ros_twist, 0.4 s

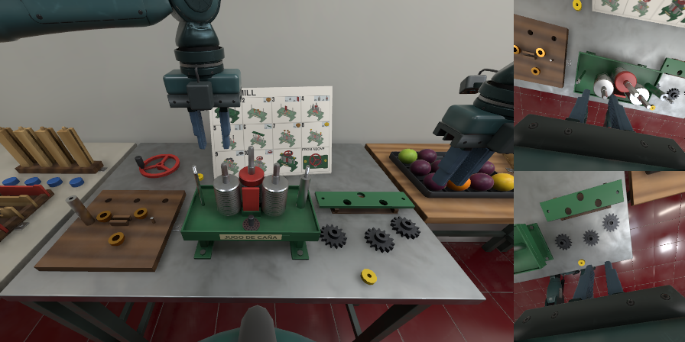R 384 -336 211, 0 0 -100, -1 -100 0, 21. L 449 81 246, 0 -1 -100, -1 -100 1, 35. Base. Head 0 38. Camera 116 0 433, 79 0 -61, 0 -100 0

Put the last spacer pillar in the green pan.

right_twist: {linear: {x: 0.000, y: 0.000, z: 0.000}, angular: {x: 0.00, y: 0.00, z: 0.00}}
right_gripper: {position: 0.021}
left_twist: {linear: {x: -0.001, y: 0.218, z: -0.067}, angular: {x: 0.00, y: 0.00, z: 0.00}}
left_gripper: {position: 0.035}
cmd_vel: {linear: {x: 0.000, y: 0.000}, angular: {z: 0.000}}
head: {pan: 0.00, tilt: 0.00}
